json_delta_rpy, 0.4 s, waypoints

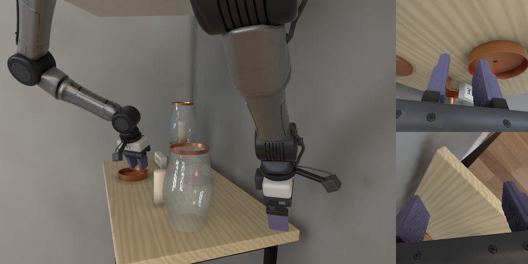R 35 -301 92, 39 -16 -91, -89 18 -41, 94. L 327 143 74, 32 -10 -94, 30 95 0, 32. Base. Camera -573 -208 351, 97 16 -16, 16 -99 2

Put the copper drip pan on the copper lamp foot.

{"right": {"position": {"x": 0.3, "y": 0.1, "z": 0.1}}, "left": {"position": {"x": 19.3, "y": 17.3, "z": 1.0}}}
